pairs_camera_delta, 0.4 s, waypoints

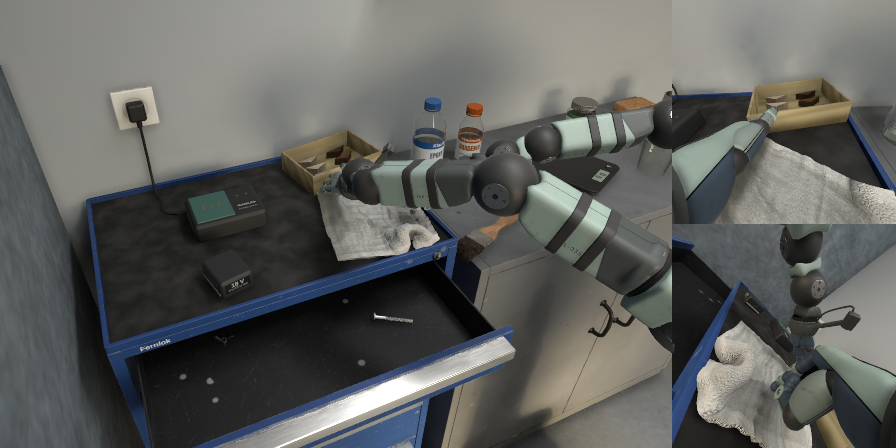R 160 -30 1080, -41 70 58, -91 -36 -21, 0, tips 18 37 68, 15 39 104, 5 36 62, -8 34 56. L 55 -70 1152, 46 31 83, 78 30 -55, 23, tips 46 -87 63, 22 -118 85, 3 -127 88, -15 -122 81. Camera 806, 0 -79 -61

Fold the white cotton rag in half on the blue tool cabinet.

R: position x=-10 y=+7 z=+14 rotation rx=+0.2 ry=-1.1 rz=+1.4 thumb thumb_x=+0 thumb_y=+1 thumb_z=+0 index index_x=+0 index_y=+1 index_z=+1 middle middle_x=+0 middle_y=+0 middle_z=+0 ring ring_x=+0 ring_y=+0 ring_z=+0 | L: position x=-2 y=+0 z=-1 rotation rx=+1.0 ry=+2.4 rz=-1.4 grip=+1 thumb thumb_x=+0 thumb_y=+0 thumb_z=+0 index index_x=+0 index_y=-2 index_z=-3 middle middle_x=+0 middle_y=-3 middle_z=-4 ring ring_x=+0 ring_y=-1 ring_z=-1
